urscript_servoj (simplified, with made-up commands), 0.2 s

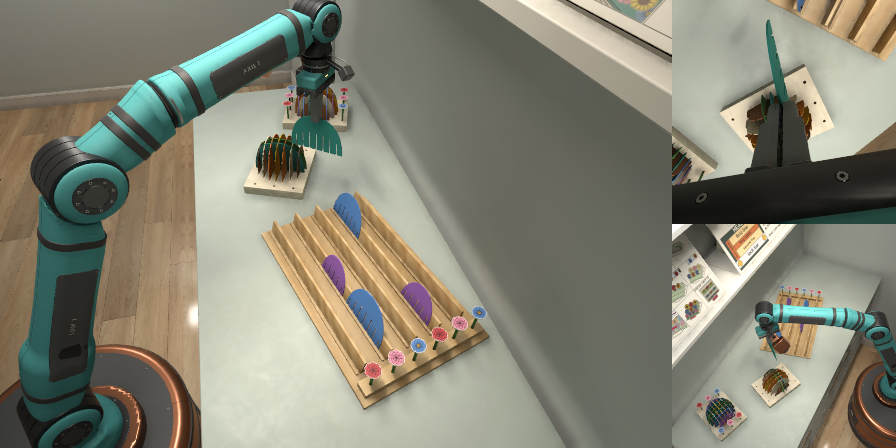R joints -39 21 59 -1 101 -112, 671 496 246, -2 -3 -100, -48 -88 4, 1. Base. Camera 636 -415 792, 7 70 -71, 100 -8 2
servoj([-0.6863, 0.3692, 1.0334, -0.0134, 1.7676, -1.9621])
rq_move(252)
set_base([0.000, 0.000, 0.0000])

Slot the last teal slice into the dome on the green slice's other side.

servoj([-0.7747, 0.3703, 1.0182, -0.0066, 1.7677, -2.0123])
rq_move(255)
